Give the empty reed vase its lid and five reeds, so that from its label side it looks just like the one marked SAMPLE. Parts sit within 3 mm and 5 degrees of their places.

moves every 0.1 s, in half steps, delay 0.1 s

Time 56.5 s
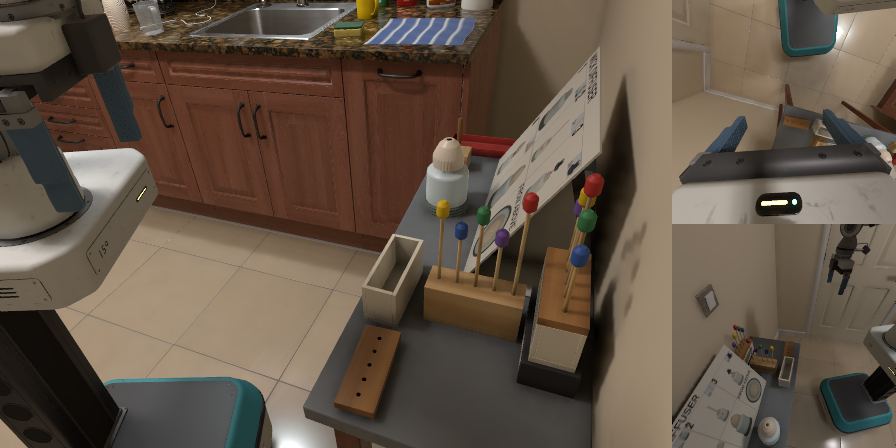C537 R448551342500600500504500600110e382458397

hold
B504500500
B513500500
B525500500
B534500500
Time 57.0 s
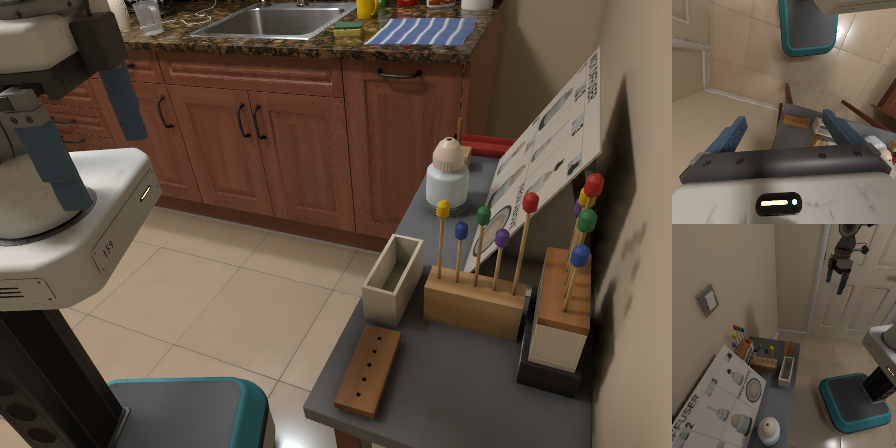C537 R451551341500600500504500600110e384458397

B540500500
B541500500
B536500500
B527500500
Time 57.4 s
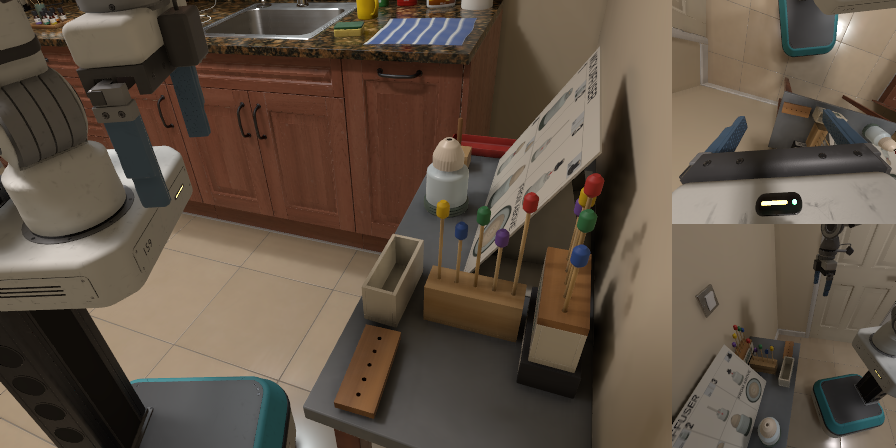C537 R468551341499600500504500600110e400458397

B516500500
hold
hold
hold
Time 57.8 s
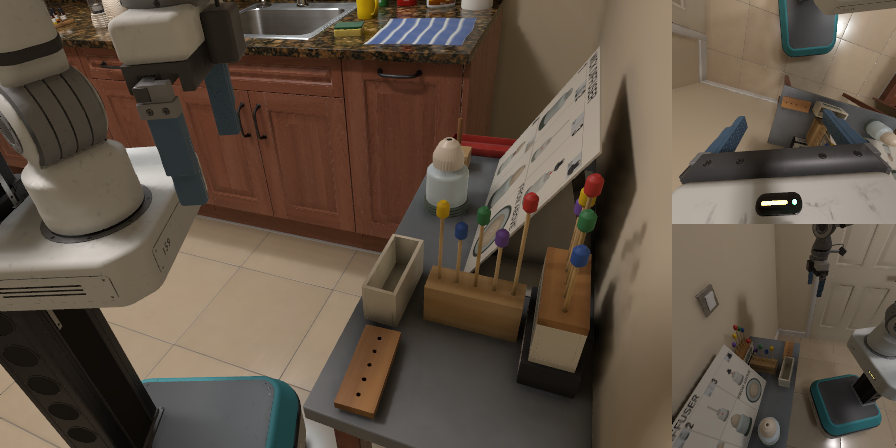C537 R473551341499600500504500600110e407458396

hold
hold
hold
R515512511500486500460
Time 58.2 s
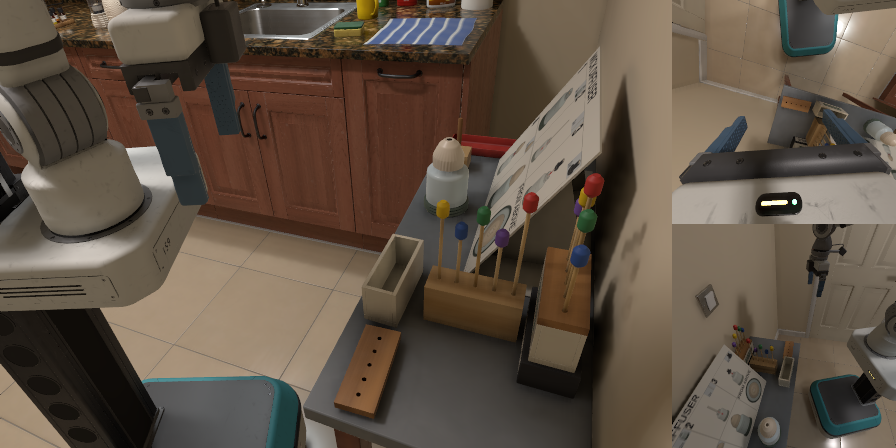C537 R473551341500600500504500600110e407458396

R533524524500472500460
R548536533500454500460
R555542538500440500466
R555544538500434500500
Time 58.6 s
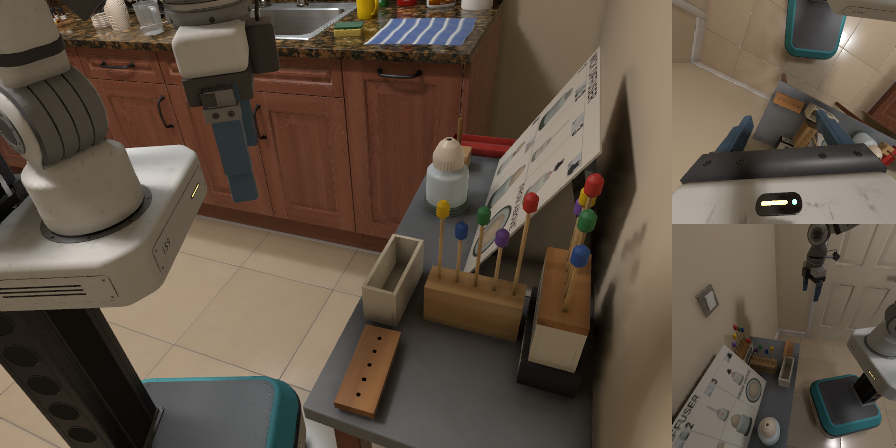C537 R480556345499600500480500598086e411459395

R551542536502432499500
R549540534502432499500
R548542533500432497500
R549546534499432498500
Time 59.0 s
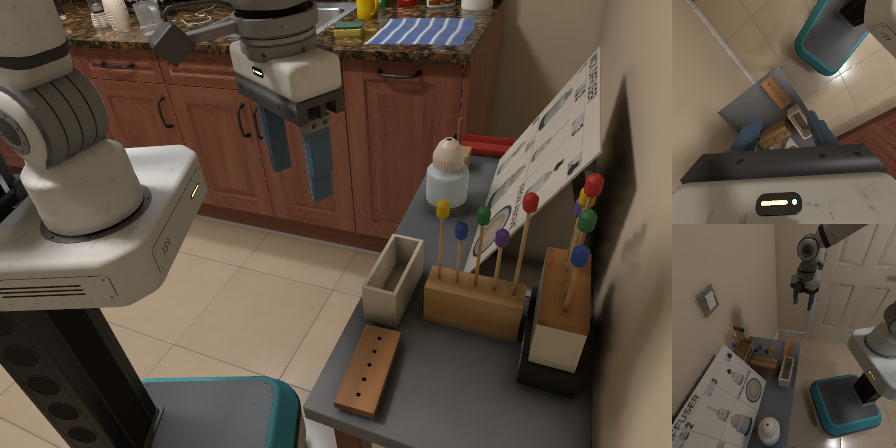C537 R491565353499600500436499577066e419460391

R551552536500434500500
R556566539502442499500
R556578539502456499500
R543588529500474500500
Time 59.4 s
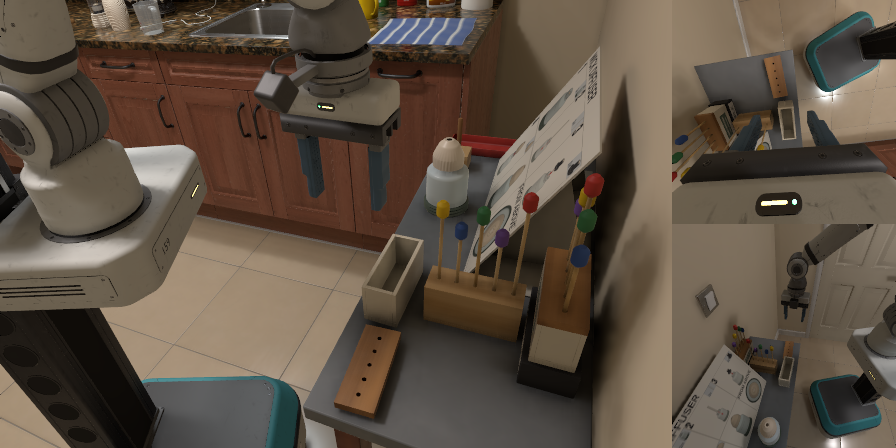C537 R502578360500600500409500542066e431463389

R525594518
R511608507500500497500
R504620502
R500624500
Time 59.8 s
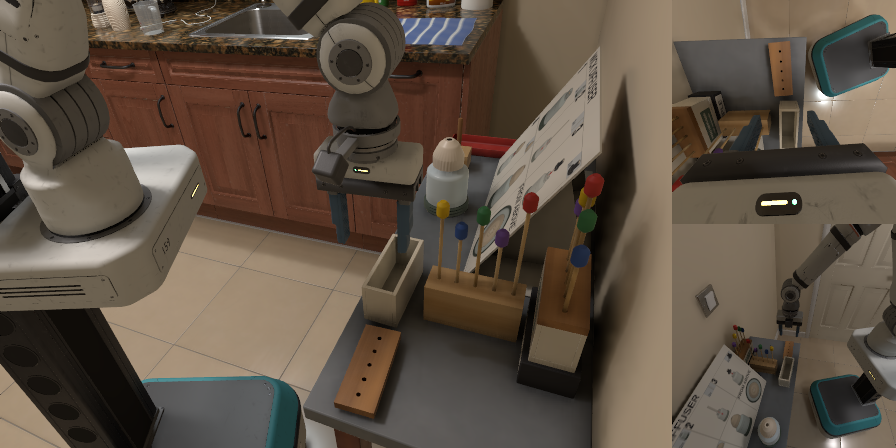C537 R507598363500600500406500535066e446470385

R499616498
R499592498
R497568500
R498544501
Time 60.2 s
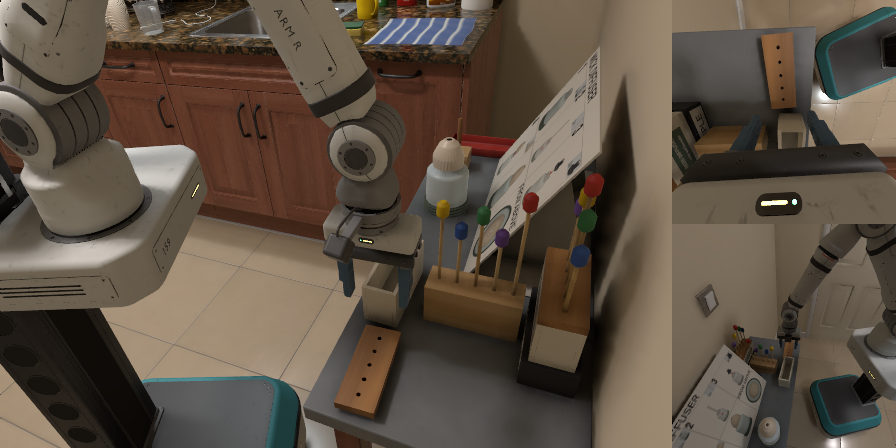C537 R507620363500600500407500536066e462480380

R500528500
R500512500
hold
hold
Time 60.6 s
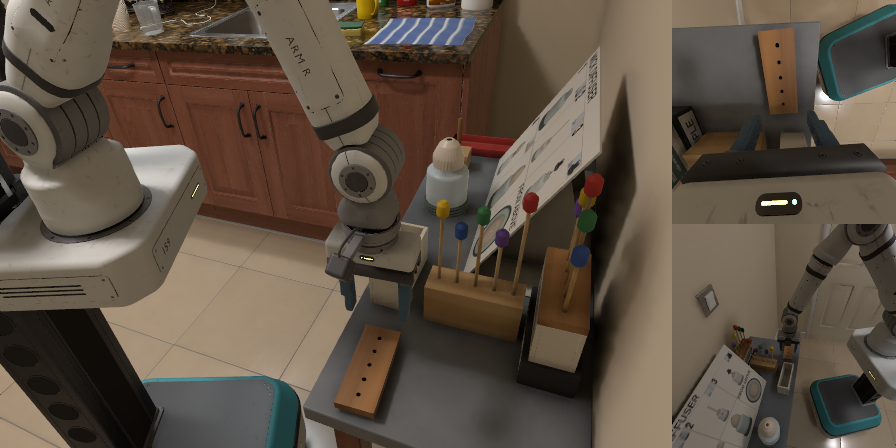C537 R507626363500600500407500536066e466484378

hold
R490516469
R480534441
R477554435
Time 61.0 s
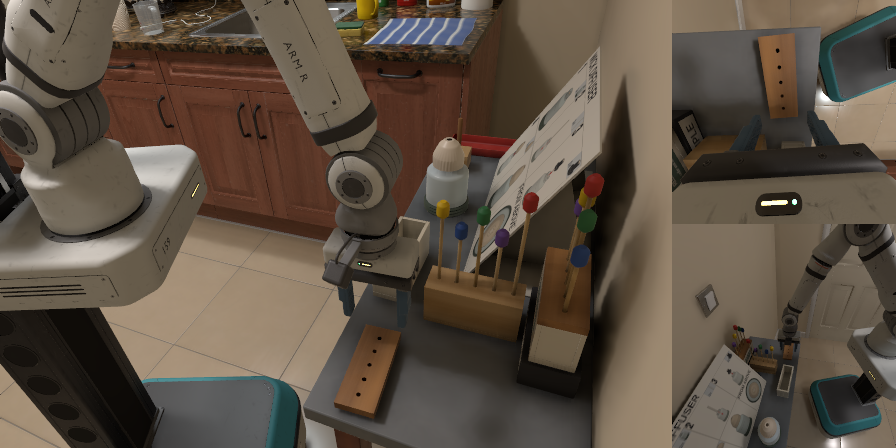C537 R506628360500600500407500536066e466485377

R485564450
R492558475
R497544490
R500522500
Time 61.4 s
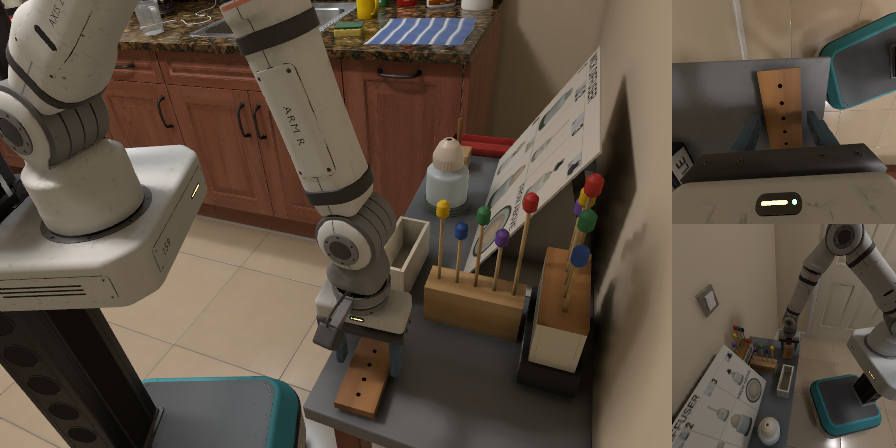C537 R503639351500600501407500536066e471493367

hold
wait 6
R500500500500500500460
R500500500500500500460
R500500500500500500460
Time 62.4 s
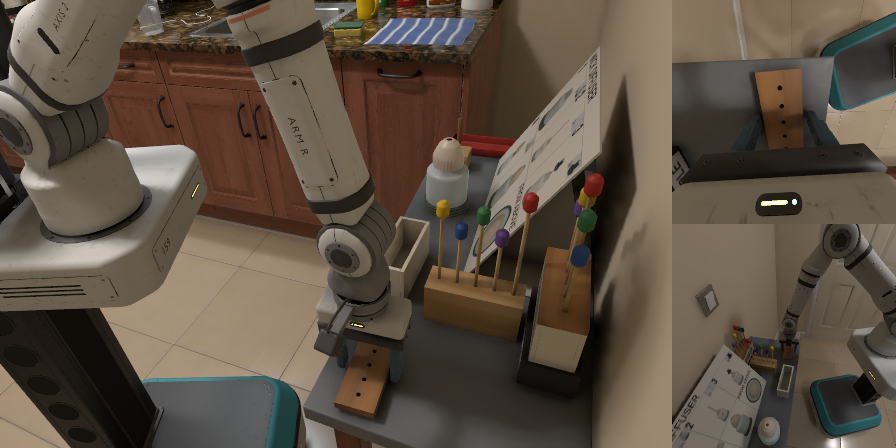C537 R503641351500600500407500536066e473496366

hold
R500498500500500500460
R500498500500500500490
R500482500500500500490
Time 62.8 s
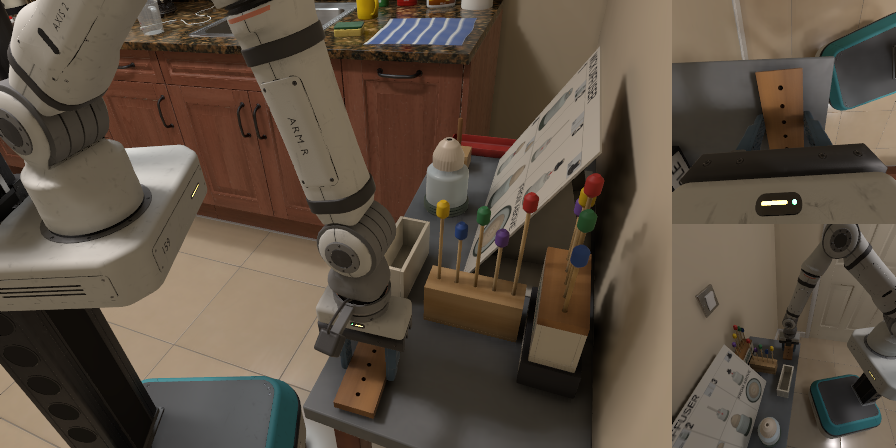C537 R503641351500600500407500536054e473496366

R500454500500500500490
R500428513
R498414535500502500500
R499420561500504500500
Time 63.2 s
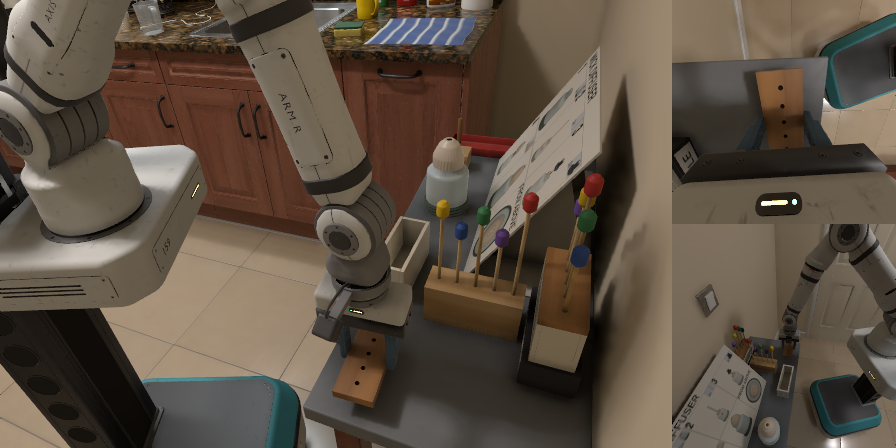C537 R503633352500600500407500536054e468490369

R498438582500508500500
R498458598501510502500
R499472605501510502500
R500482609
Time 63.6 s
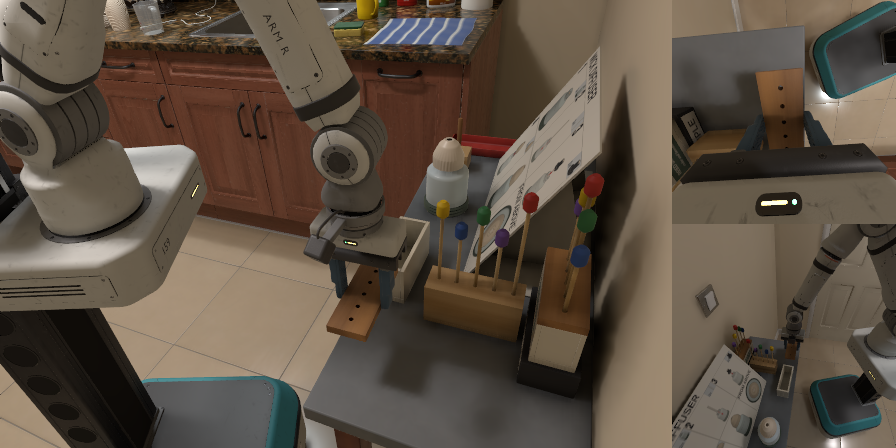C537 R503620368500600500408501540054e461479382

R500488609500504500500
R499492611
R500492609503502500500
R499496605
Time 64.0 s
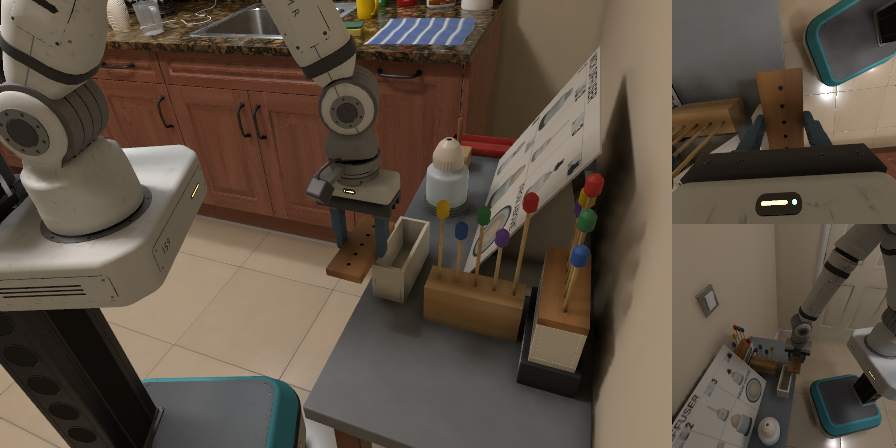C537 R504617390500600499410501543054e459476395

R500500594
R499506571
R499512540
R500514516
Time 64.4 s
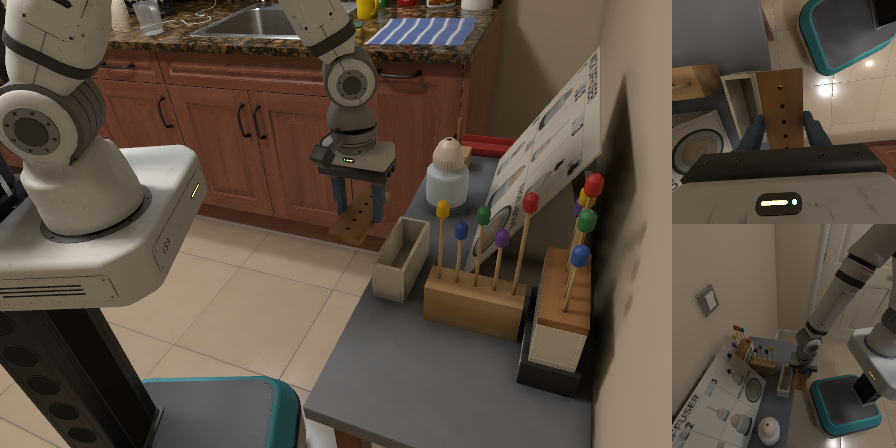C537 R504617409500600500410500544054e459476406

hold
hold
hold
hold
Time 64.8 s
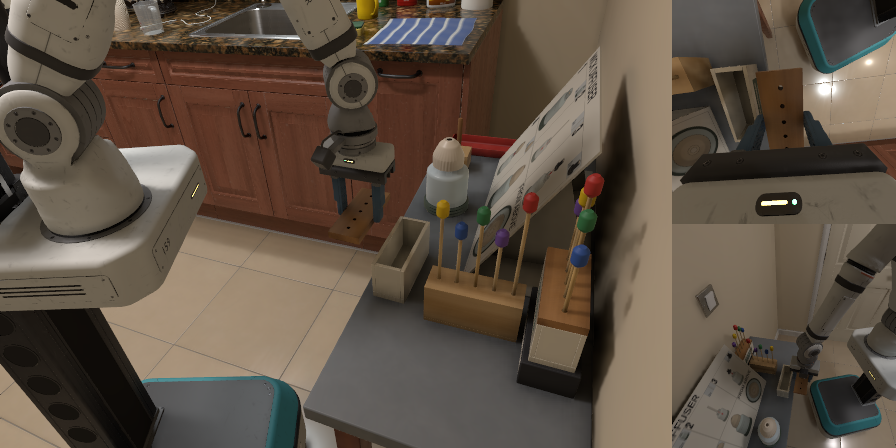C537 R504619411500600500410500544054e461477407

hold
R521500488503500503500
R545500476506500508500
R566502463511500509500
R569504461512500511500
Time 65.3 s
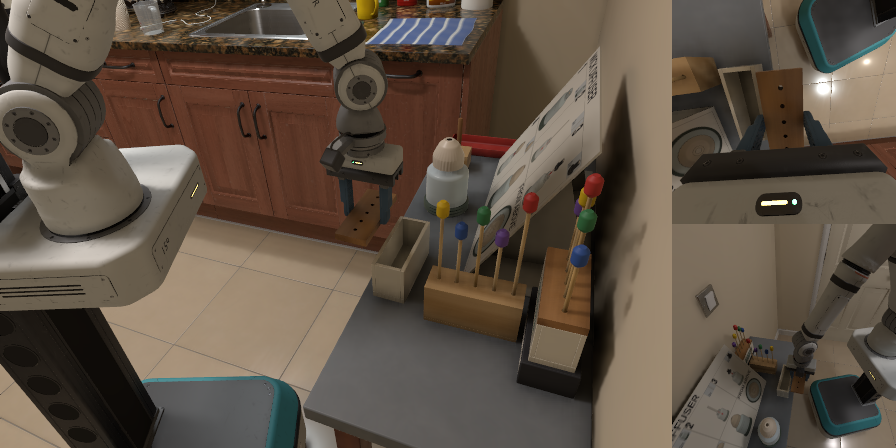C537 R508619408498600502410497544054e463479404

R554510468508500506500
R536516481
R516518492
R505516496
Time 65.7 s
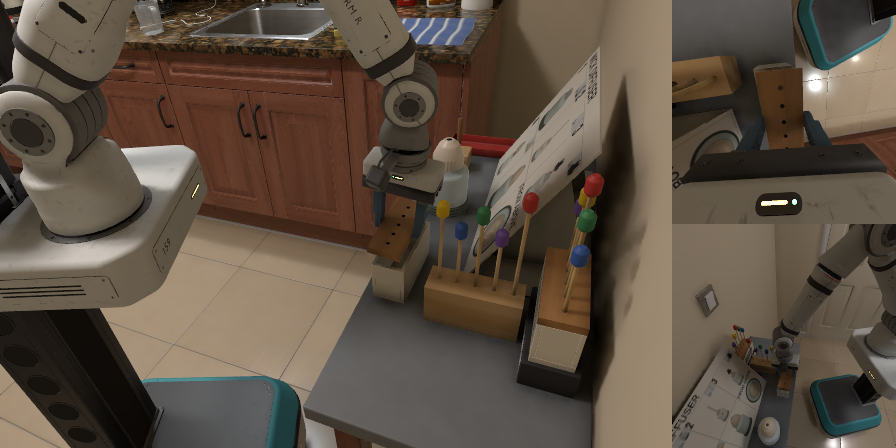C537 R519621402492599508410490543054e471485399

R502510493
R502504490
R502502493496500495500
R499506498489500491500
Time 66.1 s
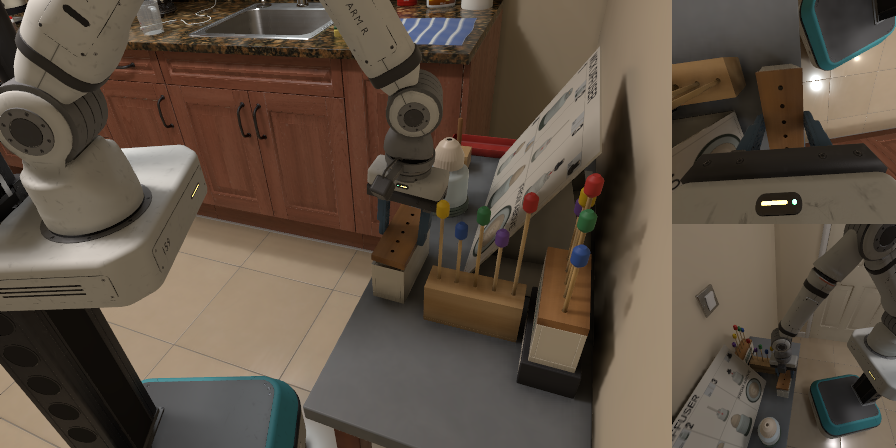C537 R520623400493599508410490543054e473487398

R498510501488500489500
R498510501489500491500
R500508500
R500506500
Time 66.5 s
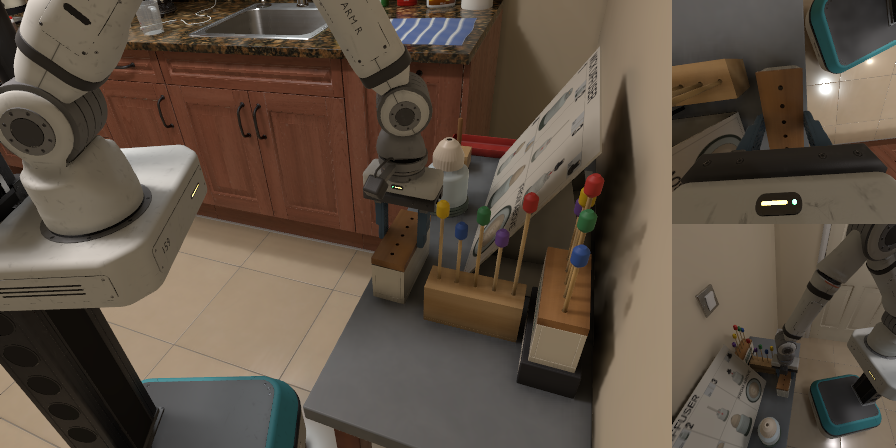C537 R520625400499600501410499544054e472487400

hold
hold
R500502500500500500512
hold
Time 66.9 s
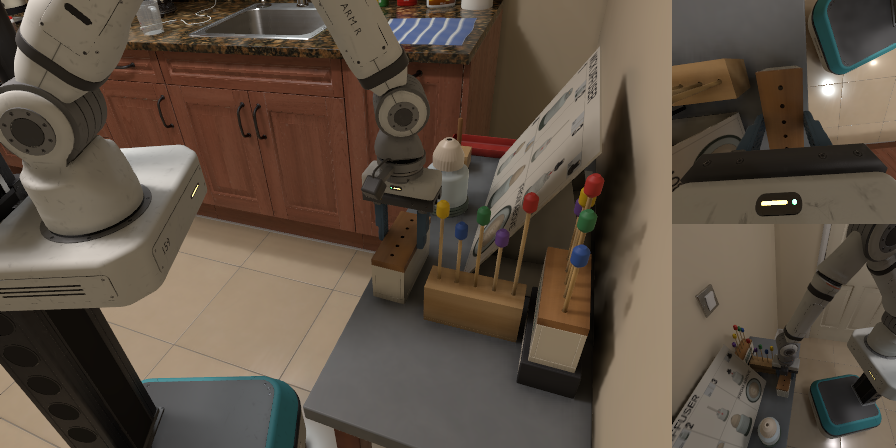C537 R520626400500600500410500544054e473487401

hold
hold
R500492500
R499466498500504500500
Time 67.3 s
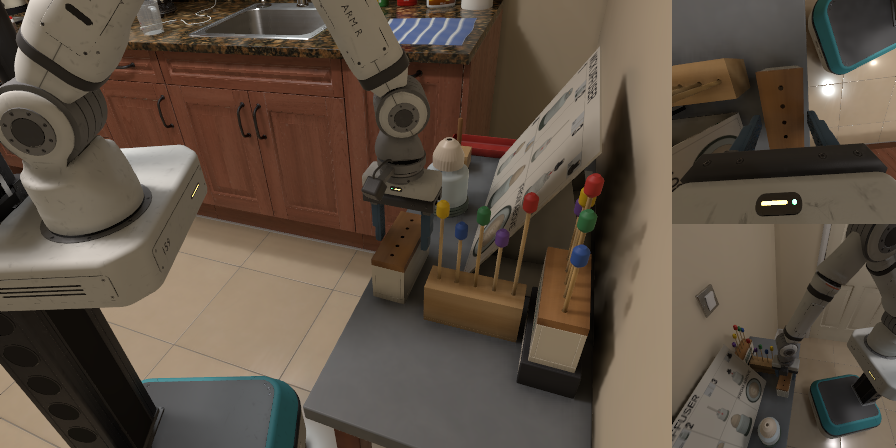C537 R520626400500600500410500544066e473487401

R499436498500510500500
R502416496500532500500
R508412494500556500470
R514418488500568500500
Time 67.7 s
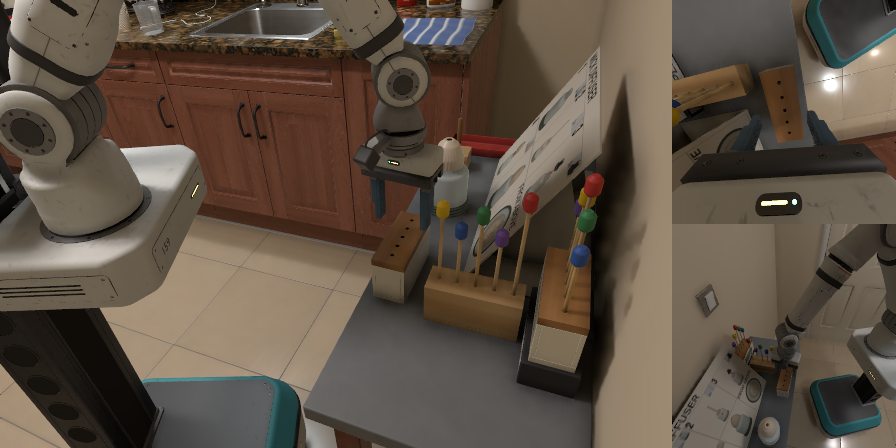C537 R520612400500600500418500557066e466481401

R514428486500570500500
R517436483500570500500
R522442479500570500500
R525446474501570502500
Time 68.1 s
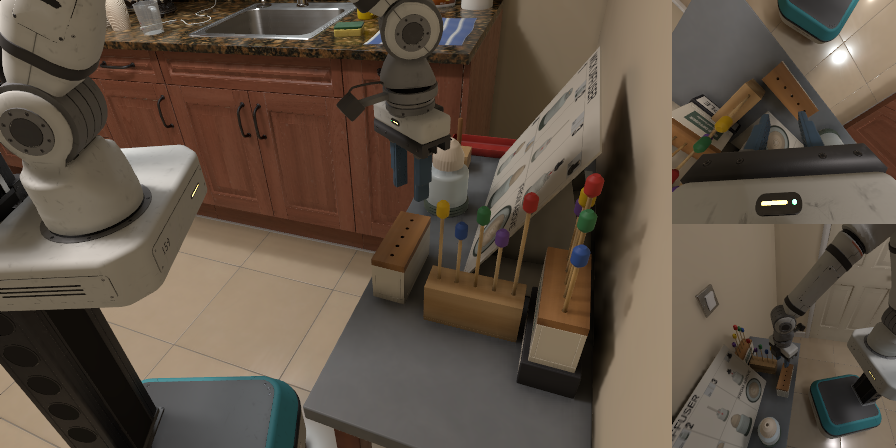C537 R524598397500600500456501590036e457475399

R530450470501570502500
R536454465500570500500
R544458458500570500500
R551464449500568500500
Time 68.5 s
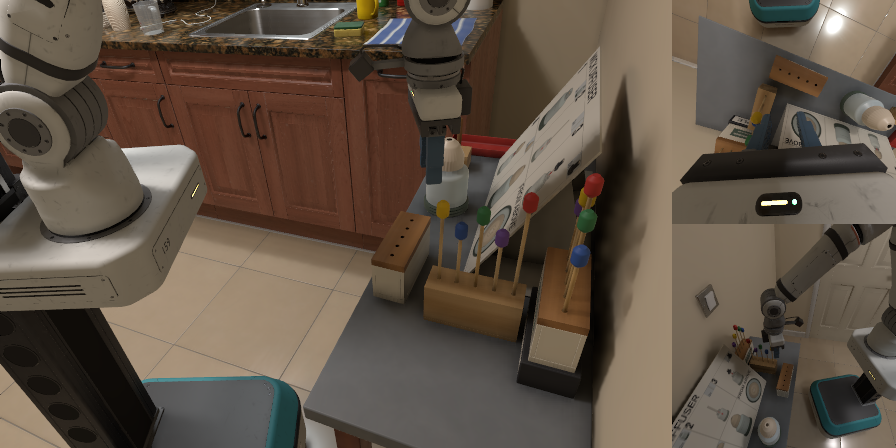C537 R530588390500600500505500600036e455473397

R561468439500564500500
R567478434500540500500
R569486432500516500500
R553494445
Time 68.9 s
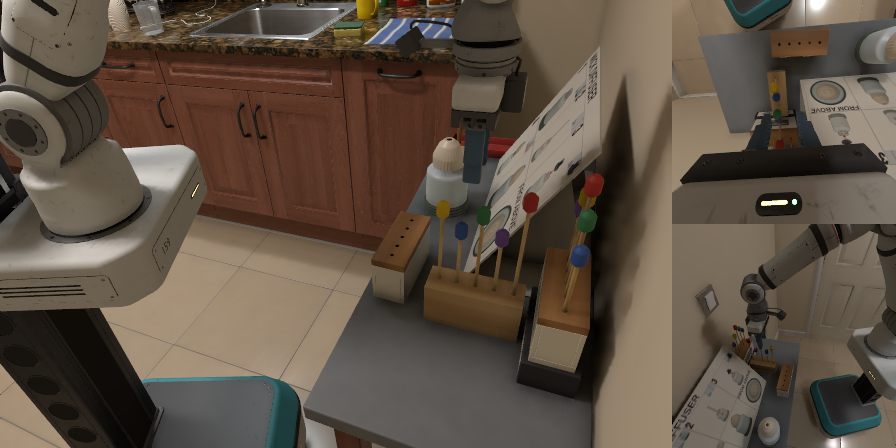C537 R543582377500600500540500592036e461478392

R536498465
R516500484
hold
R502500499
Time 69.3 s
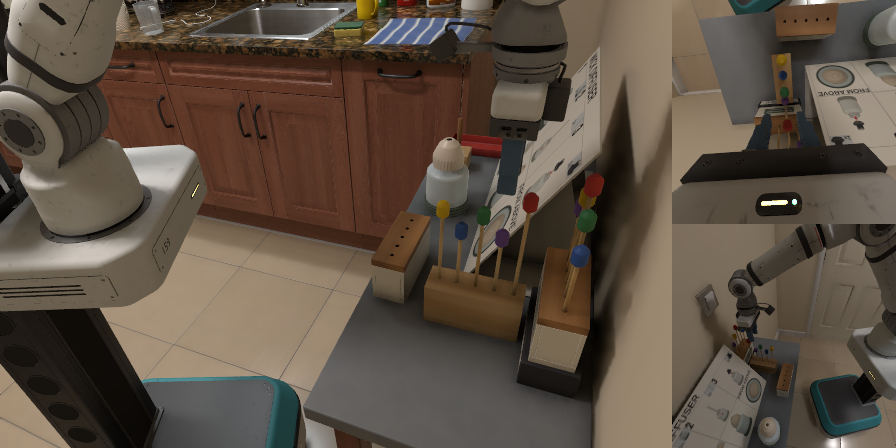C537 R549582370500600500540500591036e467483388

hold
R500504500
R498524501
R498550501
R500574500
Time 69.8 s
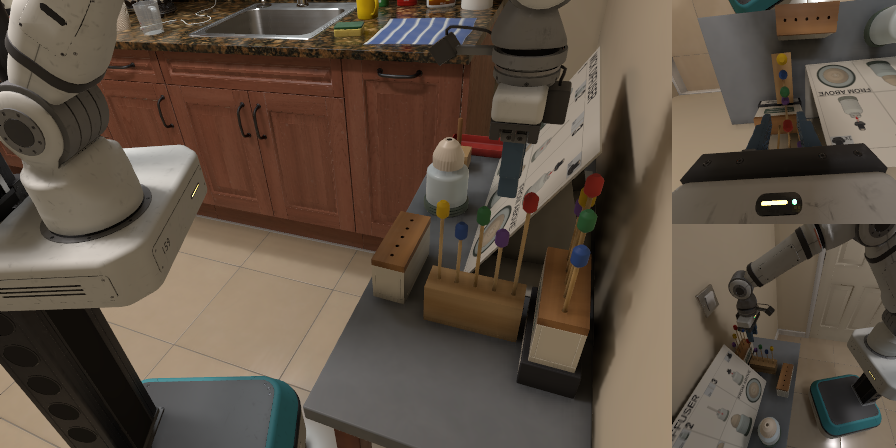C537 R549583370500600500540500592036e468483387

R500584500
R500574500
R500556500
R499538498
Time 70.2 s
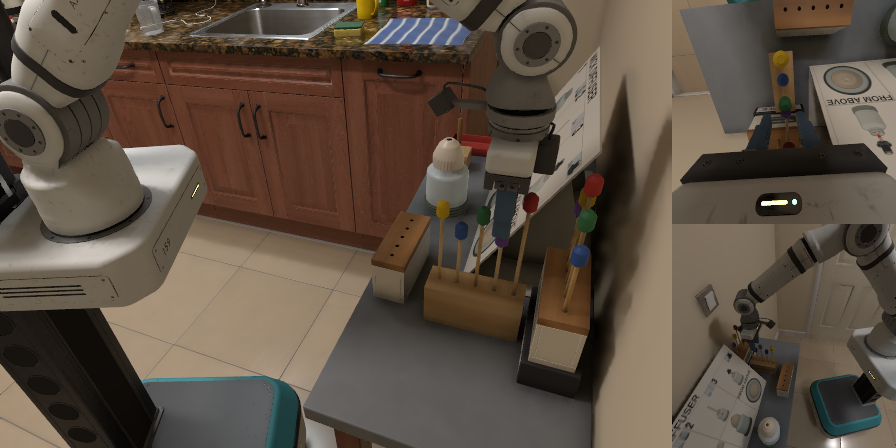C537 R549599370500600500540500592036e473489386

R499524498
R500512500
hold
hold
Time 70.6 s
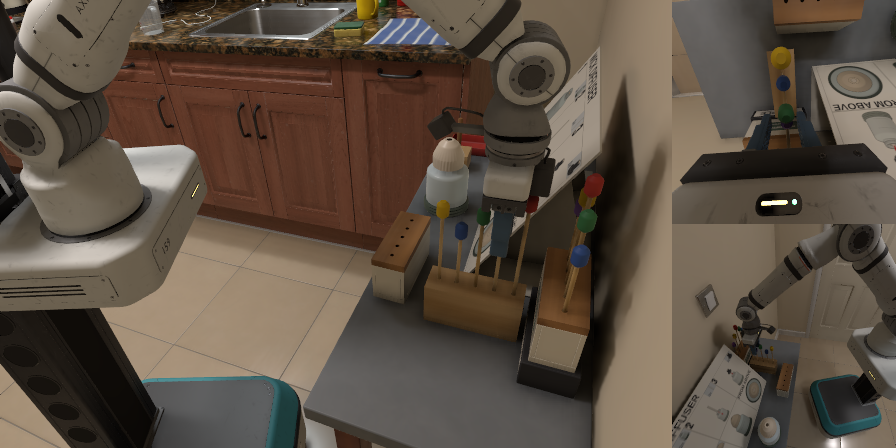C537 R549605370500600500540500592036e475491386

hold
R500500500500500500464
hold
hold
hold
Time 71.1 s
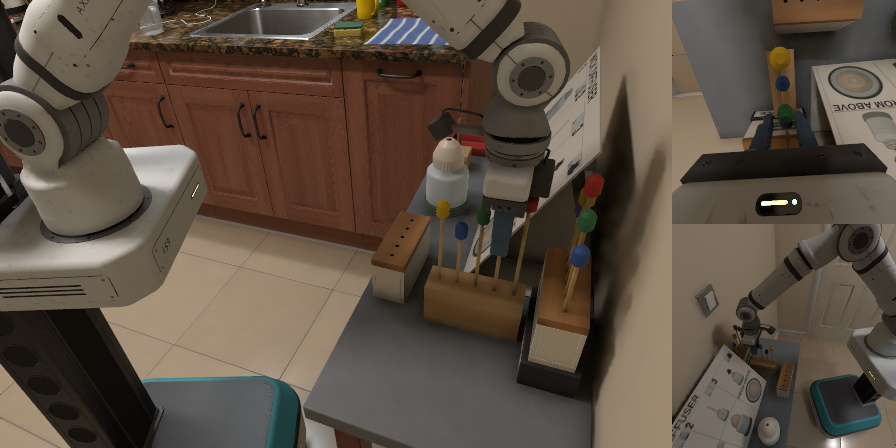C537 R549605370500600500540500592026e476491386

hold
hold
hold
hold
R498482501
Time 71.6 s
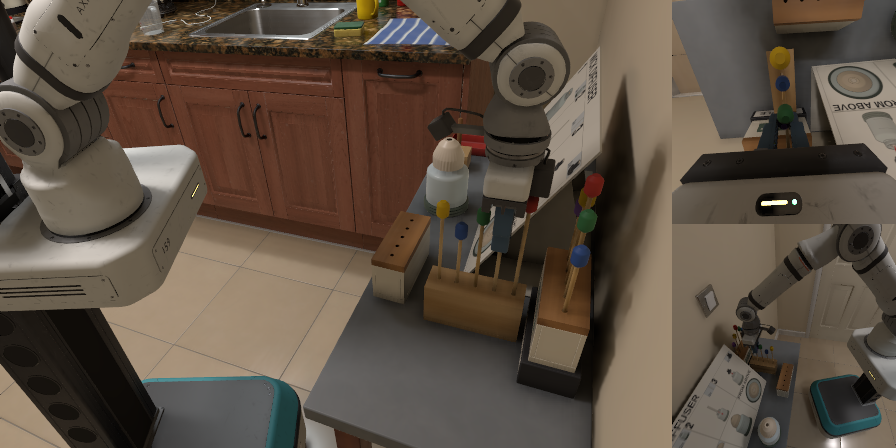C537 R549605370500600500540500592016e476491386

R498450501
R500418500
R499400498
R498404507500488500500
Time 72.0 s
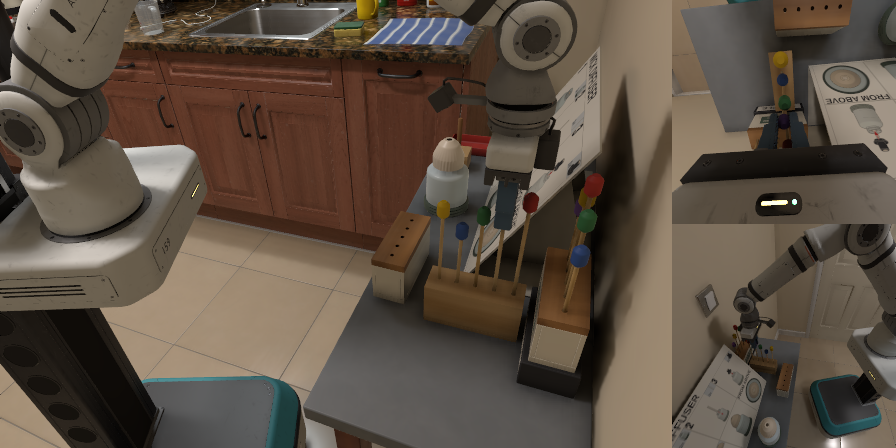C537 R549593370500600500540500592016e472488387

R495422522500466500500
R491448536500446500500
R490470545498436501500
R490486545498432501500
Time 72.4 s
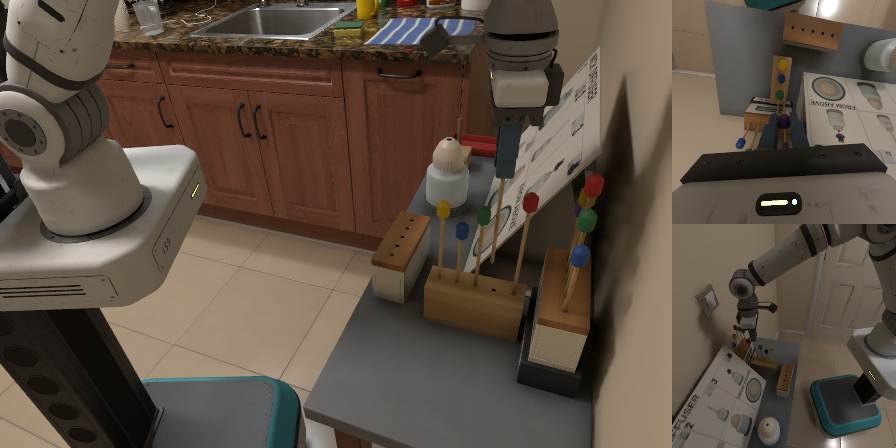C537 R548579375500600500514500599016e465481389

R490494545500432500500
R489498543500432500500
R487498544500430500500
R487498544500430500500
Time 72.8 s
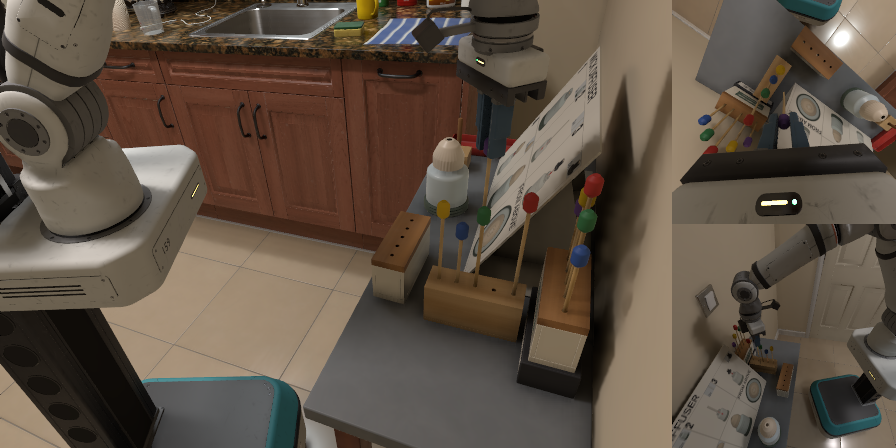C537 R546578385500600499466501594016e463479394

R485500544500432500500
R478500542500432500500
R471500543500430500500
R459502542500440500500
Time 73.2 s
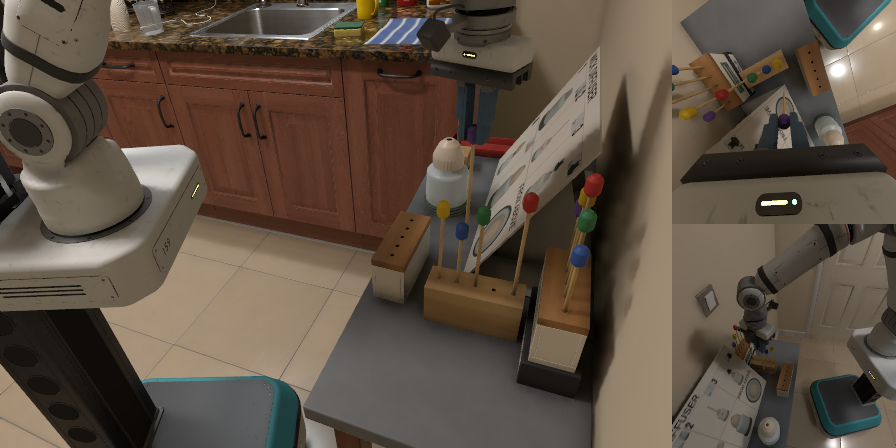C537 R543578394500600499425501566016e460477398

R447508536500458500500
R451512525501478502500
R472518513501492502500
R493520504
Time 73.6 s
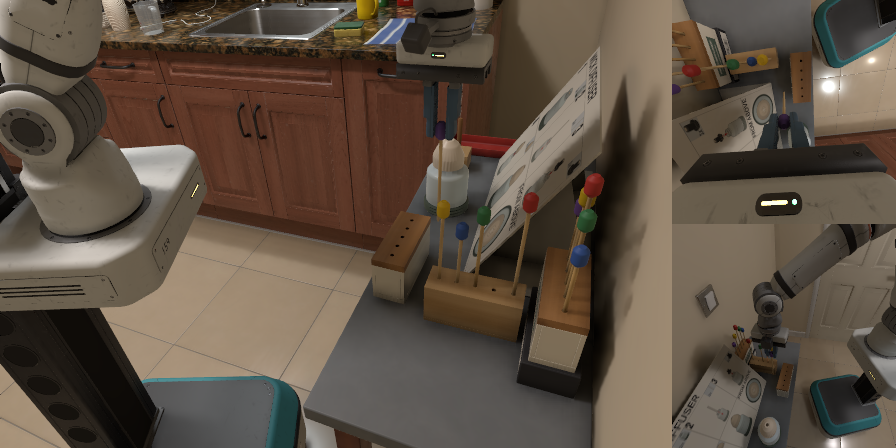C537 R533580401500600500410500544016e454473401

R500512500500500500500
hold
hold
hold
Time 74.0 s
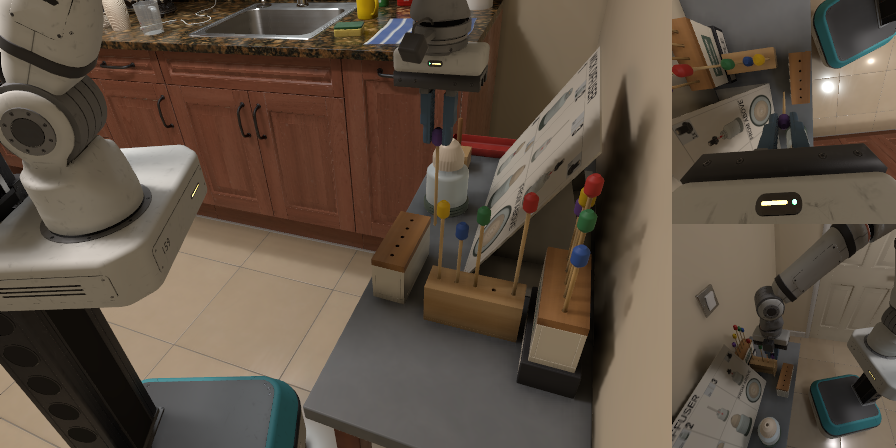C537 R533582401500600500410500544016e455473401

R500500500
hold
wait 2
R484504521
R466506541
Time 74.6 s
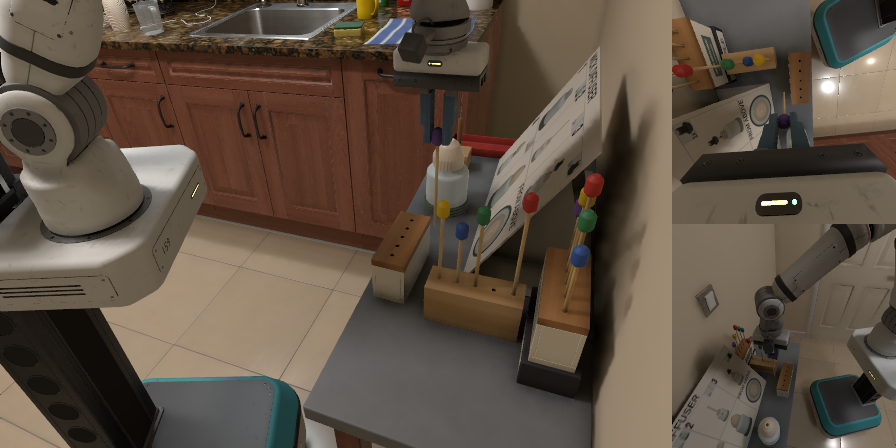C537 R533582401500600500410500544016e454473401

R459508550
R463510544
R479514528
R492514512
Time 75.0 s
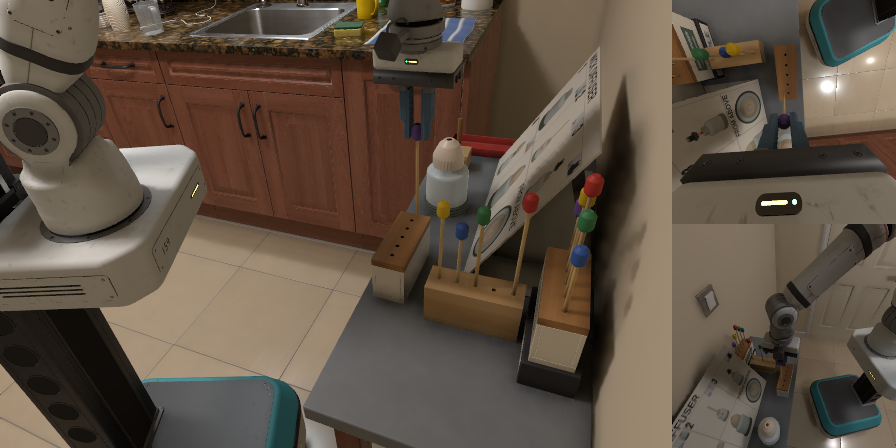C537 R526584410501600500410501544016e451471404

R497514503
R500512500
R500508500
hold
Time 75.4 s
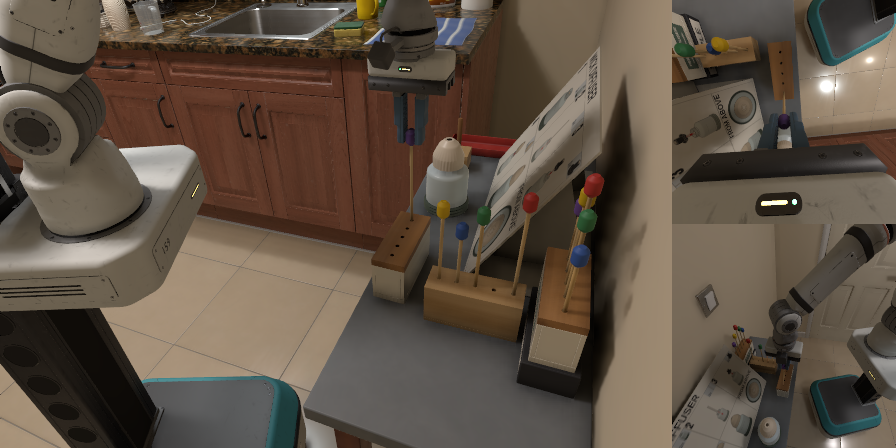C537 R525586411500600500410500544016e451471405

hold
hold
R500522500
R500548500
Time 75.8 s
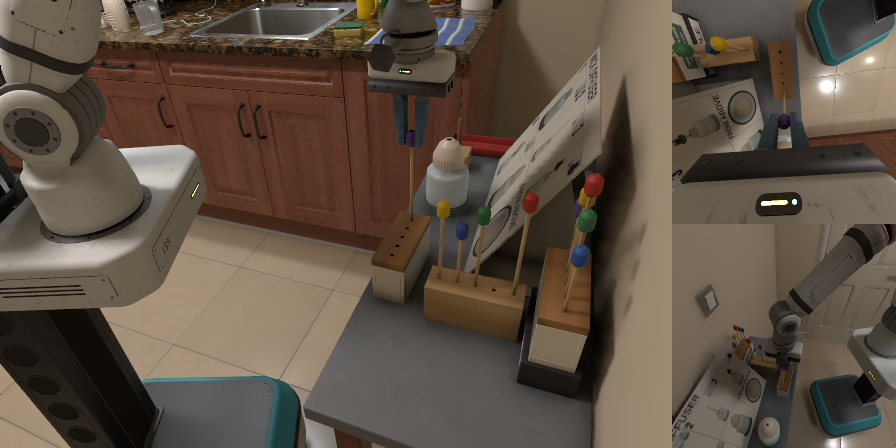C537 R525587411500600500410500544016e452471405

R501566502
R500566500
R500552500
R500536500
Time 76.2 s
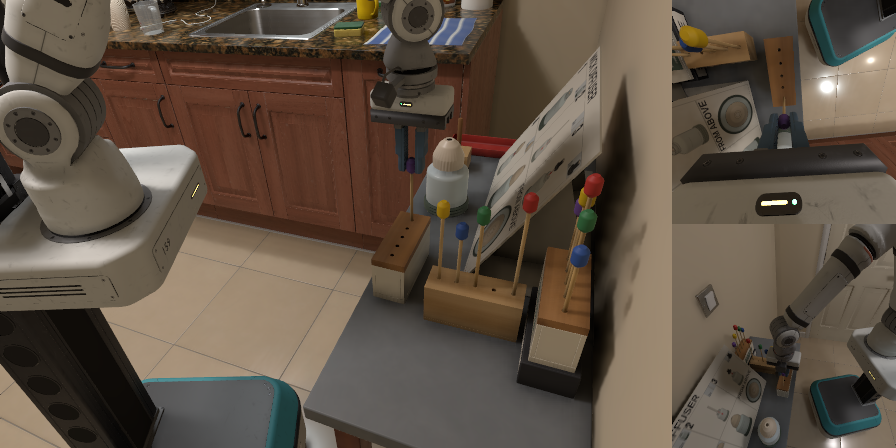C537 R525600411500600500410500544016e458475406

R500516500
hold
hold
hold
